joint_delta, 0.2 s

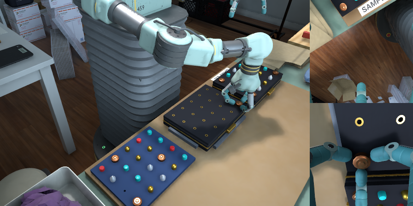R joints 78 3 -93 70 -131 100 70, 533 39 65, 0 0 -100, -85 53 0, 30, tips 0 -23 132, 20 11 133, -20 11 133. L joints 105 65 -81 131 -116 129 -68, 343 296 304, 0 0 -100, 0 -100 0, 142, tips 0 82 147, 71 -41 147, -71 -41 147. Torso joints 333. Base. Camera 796 -679 661, -53 55 -64, 72 70 1

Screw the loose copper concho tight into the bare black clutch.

R532497443502569447115499t500500500i500499500m500500500 B500500500
